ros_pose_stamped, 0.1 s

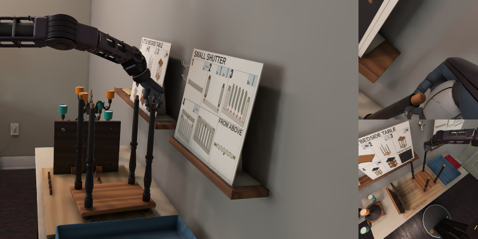R 688 -151 414, -1 0 -100, 100 0 -1, 5, tips 12 27 104, 13 53 105, 5 36 56, -8 34 51, -18 33 46. Base. Camera 271 -1474 707, 36 91 -23, 93 -35 9
pose: {position: {x: 0.6879, y: -0.1509, z: 0.4137}, orientation: {x: -0.708, y: -0.706, z: 0.004, w: 0.001}}
gripper: {position: 0.0050}
thumb: {thumb_x: 0.0122, thumb_y: 0.0273, thumb_z: 0.1038}
index: {index_x: 0.0127, index_y: 0.0534, index_z: 0.1052}
middle: {middle_x: 0.0050, middle_y: 0.0363, middle_z: 0.0561}
ring: {ring_x: -0.0084, ring_y: 0.0337, ring_z: 0.0509}
little: {little_x: -0.0175, little_y: 0.0328, little_z: 0.0461}
base: {forward: 0.0000, left: 0.0000, turn_left: 0.000}

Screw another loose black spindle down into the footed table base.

pose: {position: {x: 0.6883, y: -0.1507, z: 0.4140}, orientation: {x: -0.842, y: -0.540, z: 0.004, w: 0.002}}
gripper: {position: 0.0000}
thumb: {thumb_x: 0.0142, thumb_y: 0.0384, thumb_z: 0.1001}
index: {index_x: 0.0144, index_y: 0.0403, index_z: 0.1011}
middle: {middle_x: 0.0050, middle_y: 0.0363, middle_z: 0.0548}
ring: {ring_x: -0.0085, ring_y: 0.0339, ring_z: 0.0500}
little: {little_x: -0.0173, little_y: 0.0327, little_z: 0.0452}
